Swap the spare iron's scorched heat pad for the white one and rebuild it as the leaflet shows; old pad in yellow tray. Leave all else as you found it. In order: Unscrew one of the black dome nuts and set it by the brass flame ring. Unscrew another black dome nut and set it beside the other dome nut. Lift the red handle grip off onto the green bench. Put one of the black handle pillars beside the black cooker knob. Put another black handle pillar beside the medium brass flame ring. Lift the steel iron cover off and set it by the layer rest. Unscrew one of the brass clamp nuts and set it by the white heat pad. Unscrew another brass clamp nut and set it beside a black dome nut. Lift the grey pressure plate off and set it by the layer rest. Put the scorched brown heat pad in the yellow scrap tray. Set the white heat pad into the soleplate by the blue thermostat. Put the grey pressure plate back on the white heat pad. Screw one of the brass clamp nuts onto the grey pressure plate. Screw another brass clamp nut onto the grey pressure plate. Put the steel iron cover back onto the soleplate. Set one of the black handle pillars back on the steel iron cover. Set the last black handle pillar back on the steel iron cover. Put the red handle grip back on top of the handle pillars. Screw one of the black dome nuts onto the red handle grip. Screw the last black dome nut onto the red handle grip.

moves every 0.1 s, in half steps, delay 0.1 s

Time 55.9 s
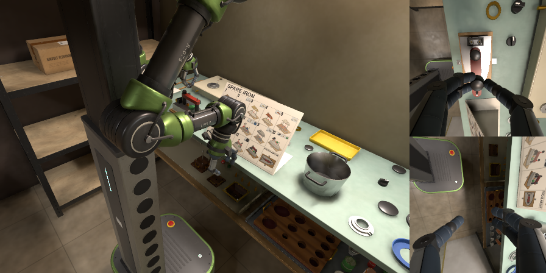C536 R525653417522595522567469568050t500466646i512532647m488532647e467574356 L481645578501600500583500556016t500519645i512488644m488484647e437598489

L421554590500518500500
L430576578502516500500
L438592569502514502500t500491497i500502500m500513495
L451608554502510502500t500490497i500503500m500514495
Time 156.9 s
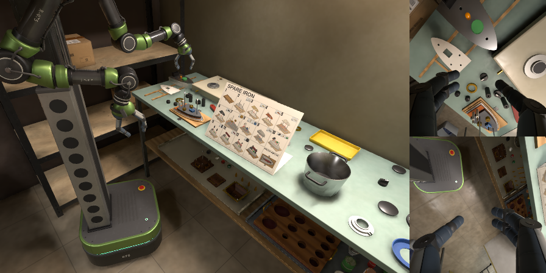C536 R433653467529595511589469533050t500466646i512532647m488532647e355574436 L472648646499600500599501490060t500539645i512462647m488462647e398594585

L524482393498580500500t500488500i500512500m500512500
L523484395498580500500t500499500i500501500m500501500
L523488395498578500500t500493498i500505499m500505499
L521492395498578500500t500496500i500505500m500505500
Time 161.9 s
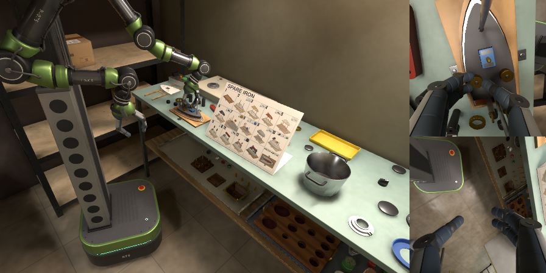C536 R433653467529595511589469533050t500466646i512532647m488532647e355574437 L487681579500600501418500443011t500514645i512486646m488486647e425586574

L500498500498368500500m500513495
L500498500498376498500t500488495i500509497m500510496
L500498500498412498500t500496499i500503499m500503499
L500498500500462500500t500501500i500499500m500499500
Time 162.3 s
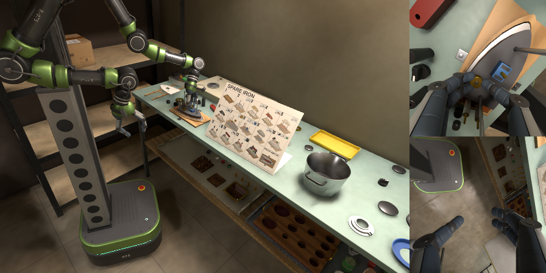C536 R433653467529595511589469533050t500466646i512532647m488532647e355574437 L487681578500600500480500402011t500514645i512486646m488486647e413591574

L498498500500530500500t500502500i500498500m500498500
L498500500500584500500t500503500i500497500m500497500
L498500500500618500500t500503500i500497500m500497500
L498498500500630500500m500497500
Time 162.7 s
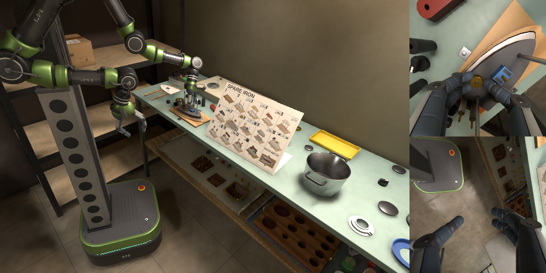C536 R433653467529595511589469533050t500466646i512532647m488532647e355574436 L487681579500600500462501408017t500518646i512483647m488483647e419589575

L496498502500632500500
L494498502500626502500t500496500i500504500m500505500
L496498500500588502500t500495500i500505500
Lt500498500i500505500
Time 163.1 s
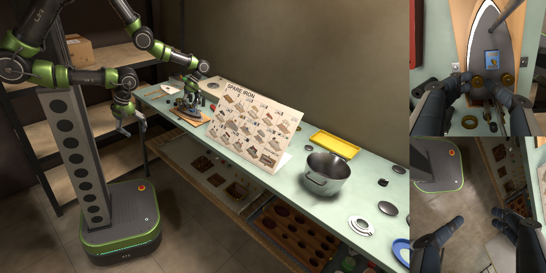C536 R433653467529595511589469533050t500466646i512532647m488532647e355574436 L487681579501600500408501460018t500518646i512483647m488483647e428585573

Li500501499m500501499
L498500500500494500500t500493497i500505498m500506498
L498500500500454500500t500486494i500510496m500510496
L498498498500412500500t500482492i500514495m500514495
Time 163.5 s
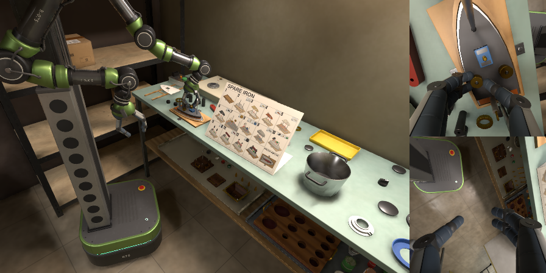C536 R433653467529595511589469533050t500466646i512532647m488532647e355574437 L487681579500600500405500468015t500517645i512485647m488485647e428584573

L498498498500382500500i500512495
L500498498500372500500m500513495
L500498500500370498500t500486494i500510496m500512495
L500498500498376498500t500491497i500506498m500507497
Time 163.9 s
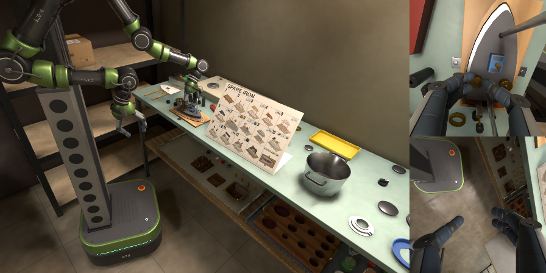C536 R433653467529595511589469533050t500466646i512532647m488532647e355574437 L487681579500600501446501416011t500515645i512487646m488486646e419589574

L498496500498412500500t500497499i500502499m500502499
L498498500498462500500t500501500i500499500m500499500
L498498500500530500500t500502500i500498500m500498500
L498498500500584498500t500503500i500497500m500498500
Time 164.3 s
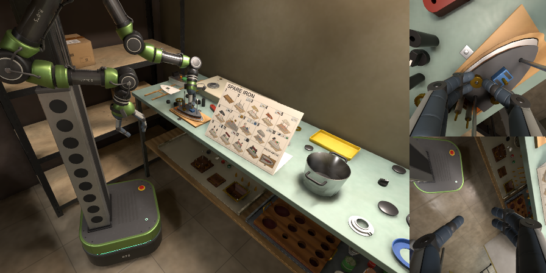C536 R433653467529595511589469533050t500466646i512532647m488532647e355574437 L487681579500600500489500401015t500517645i512485646m488485647e413591574

L498498500500618500500i500498500m500498500
L496498500500630500500
L496498500500632502500
L496498500500626502500t500497500i500504500m500504500
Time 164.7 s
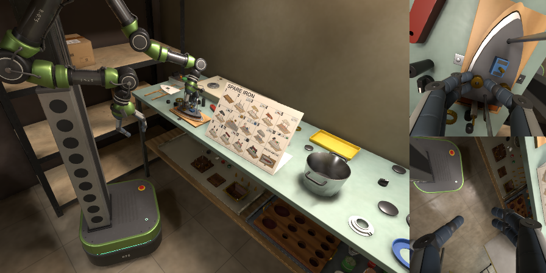C536 R433653467529595511589469533050t500466646i512532647m488532647e355574436 L487681579501600500429501429019t500519645i512483646m488483647e424586574

L496498500500588502500t500496500m500505500
Li500504500
Lt500499500i500501500m500501500
L498500500500494500500t500494498i500506498m500505498
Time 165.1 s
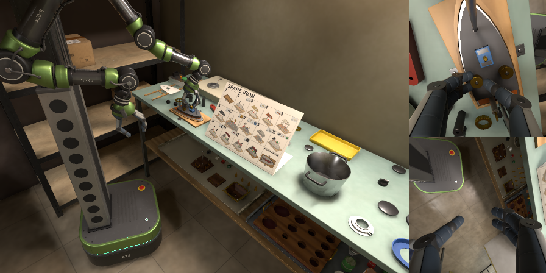C536 R433653467529595511589469533050t500466646i512532647m488532647e355574436 L487680579500600500404500471015t500517645i512484647m488485647e428584572

L498500500500454500500t500488495i500511496m500510496
L498500498500412500500t500484493i500514494m500514494
L498498498500382500500t500485493
L500498498500372500500t500485494i500513495m500513495
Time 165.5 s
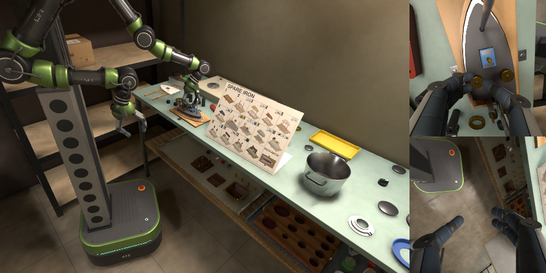C536 R433653467529595511589469533050t500466646i512532647m488532647e355574437 L487681579500600500418500442012t500515644i512486646m488486646e425586574

L500498498500370500500t500485494
L500496498498376500500
L500496500498412500500
hold
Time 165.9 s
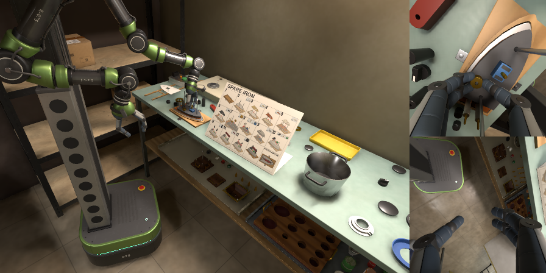C536 R433653467529595511589469533050t500466646i512532647m488532647e355574437 L487681579500600500480500402012t500515644i512486646m488486646e414591574

L498498500
L498498500500498498500
hold
hold
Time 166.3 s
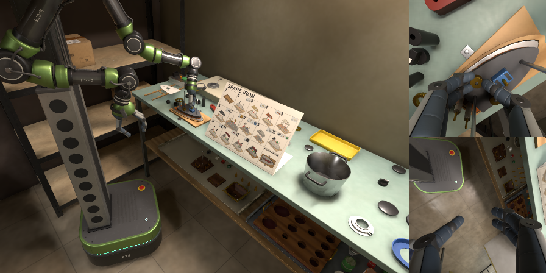C536 R433653467529595511589469533050t500466646i512532647m488532647e355574437 L487681579500600500492500400012t500515644i512486646m488486646e412592574

hold
hold
Lt500489495i500509496m500510496
L498498500500506500500t500496499i500503499m500503499
L498498500500544500500t500501500i500499500m500499500
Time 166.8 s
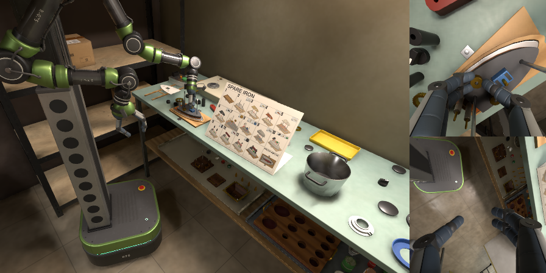C536 R433653467529595511589469533050t500466646i512532647m488532647e355574437 L487681579500600500491500400012t500516644i512486646m488486646e412592574

L496498500500586500500t500502500i500498500m500498500
L496498500500618500500t500502500i500498500m500497500
L496498500500630500500
L498498500500632502500t500501500i500499500m500498500
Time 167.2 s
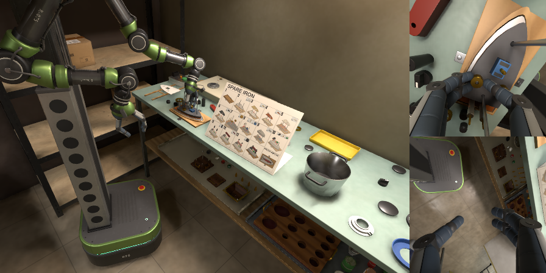C536 R433653467529595511589469533050t500466646i512532647m488532647e355574436 L487681579501600500436501423018t500518645i512483646m488484646e422588574

L498498500500624502500t500501500i500504500m500504500
L496498500500586502500
L496498498500544500500i500505500
L496498498t500501501i500501500m500501500
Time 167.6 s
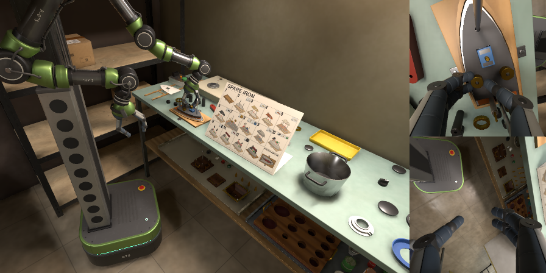C536 R433653467529595511589469533050t500466646i512532647m488532647e355574436 L487681579500600500405500470017t500519645i512485647m488486647e428584572

L496498498500494500500t500496499i500504498m500504498
L498500498500454500500t500490497i500508497m500508497
L498500498500412500500t500487495i500511496m500511496
L498498498500382500500i500510496
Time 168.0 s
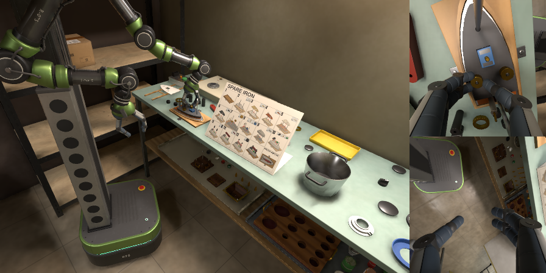C536 R433653467529595511589469533050t500466646i512532647m488532647e355574436 L487681579500600500413500451012t500516644i512487646m488487646e427585573

L498498498500372500500t500493498i500507498m500508498
L498498498498368500500m500508497
L500498498498374500500t500495498i500505498m500506498
L498498498498412500500t500498499i500502499m500502499
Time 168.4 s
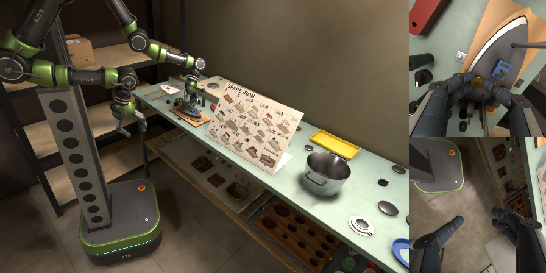C536 R433653467529595511589469533050t500466646i512532647m488532647e355574437 L487681579500600501472500404012t500516644i512487646m488487646e416590574

L498498498498462498500t500501500i500499500m500499500
L498498498500530498500t500502500i500498500m500498500
L498500500500584498500t500502500i500498500m500498500
L498500500500618500500
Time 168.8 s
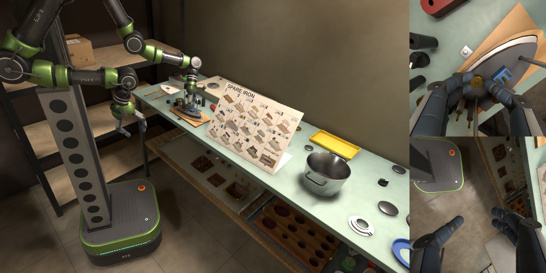C536 R433653467529595511589469533050t500466646i512532647m488532647e355574437 L487681579500600500471500404017t500518644i512484647m488485647e416590574

L498498500500630500500
L498498500500634502500
L496498500500626502500t500498501m500504500
L496498500500588502500t500497501m500505500
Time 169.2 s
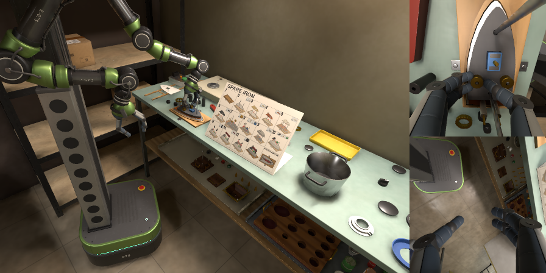C536 R433653467529595511589469533050t500466646i512532647m488532647e355574436 L487681579501600500412501453017t500519645i512484647m488485647e427585573

Lm500499500
Lt500499499i500503499m500502499
L498498498500496500500t500494497i500508497m500506497
L500498498500456500500t500490495i500512496m500512496
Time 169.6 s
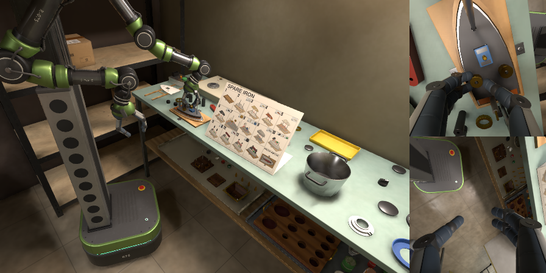C536 R433653467529595511589469533050t500466646i512532647m488532647e355574436 L487681579500600500405500470016t500517645i512484647m488485647e428584572

L500498498500414500500t500489495m500512495
L500498496500382500500
L500498496500372500500t500493497i500506498m500507497
L500498496500370500500t500493498m500507498
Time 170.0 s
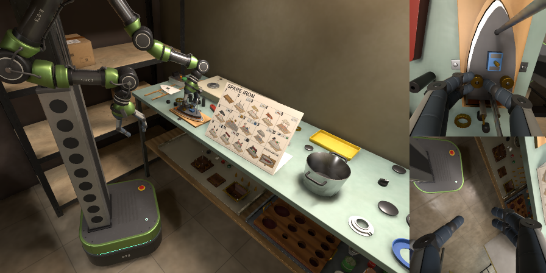C536 R433653467529595511589469534050t500466646i512532647m488532647e355574437 L487681579500600501438500421013t500517644i512486646m488487646e422587574

L500496498498376498500t500494498i500505498m500506498
L500496498498412498500t500498499i500502499m500502499
L500498498498460498500t500501500i500499500m500499500
L498498498500530500500t500502500i500498500m500499500
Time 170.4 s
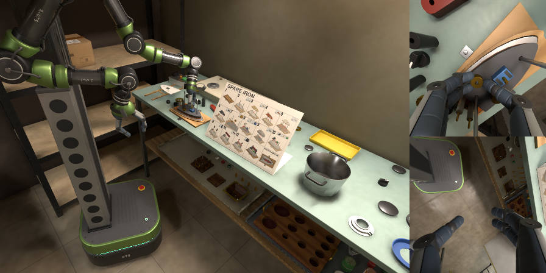C536 R433653467529595511589469533050t500466646i512532647m488532647e355574437 L487681579500600500490500400016t500517644i512484646m488485647e412592574

L498498500500584500500i500499500
L498498500500618500500
L498500500500630500500t500499500
L496498500500634502500t500498500
